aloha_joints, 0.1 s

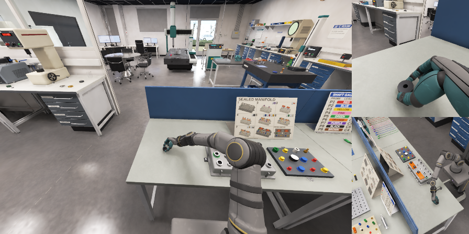R joints 16 46 37 95 49 24 -49, 523 259 21, -29 57 -77, 90 44 -1, 14, tips 13 20 104, 13 55 105, 6 38 53. Torso joints 511. Base. Camera 28 163 639, 81 4 -59, 5 -100 0
[0.278, 0.800, 0.647, 1.667, 0.853, 0.426, -0.852, 0.17, 0.013, 0.020, 0.104, 0.013, 0.055, 0.105, 0.006, 0.038, 0.053, 0.511, 0.000, 0.000, 0.000]

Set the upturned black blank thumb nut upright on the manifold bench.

[0.375, 0.923, 0.723, 1.626, 0.916, 0.511, -0.923, 0.00, 0.014, 0.032, 0.101, 0.014, 0.044, 0.102, 0.006, 0.038, 0.053, 0.511, 0.000, 0.000, 0.000]
